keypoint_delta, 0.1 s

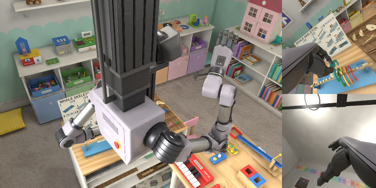R 366 479 936, 39 -4 92, 0 -100 -4, 96, tips 15 -12 123, 26 105 124, 5 106 125, -16 106 122, -40 102 103. L -191 1183 1105, 0 100 4, 55 3 -83, 1, tips 14 -35 124, 21 -58 125, 5 -45 63, -12 -43 56, -28 -40 51. Base. Camera 1388, 1 64 77, 100 -2 0

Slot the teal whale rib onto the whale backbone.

R500500500t500500500i500500500r500500500 L473520484495500504497500495t503490497i499510496m500500500r500500500l500501501 B500500500
